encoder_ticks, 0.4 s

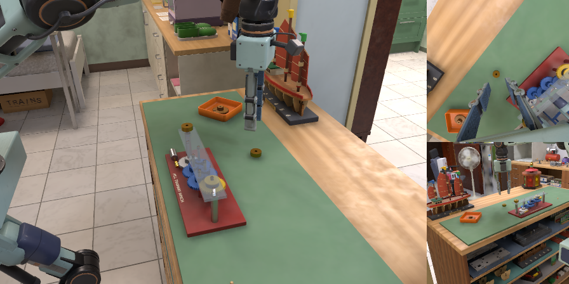R joints 31 54 60 65 -44 84 -125, 638 -31 116, 0 0 -100, -56 -83 0, 42. Torso joints 288. Base. Camera 378 -682 465, 21 83 -51, 97 -26 -2
2404,2659,2726,2783,1545,2999,622,42,288,0,0,2048

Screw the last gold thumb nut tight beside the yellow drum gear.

2403,2720,2748,2776,1485,2983,338,42,288,0,0,2048
